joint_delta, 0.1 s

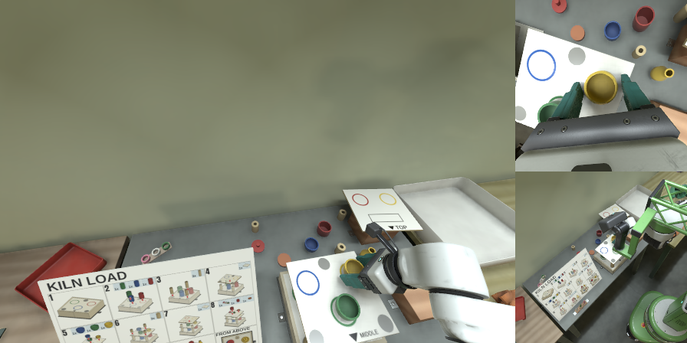R joints 101 81 -138 140 28 -49 -139, 635 -143 939, 40 15 -91, 34 -94 0, 68. Torso joints 548. Base. Camera 522 169 1476, 71 -23 -67, -31 -95 0

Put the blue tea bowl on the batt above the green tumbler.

R500505503505504499502500 B500500500
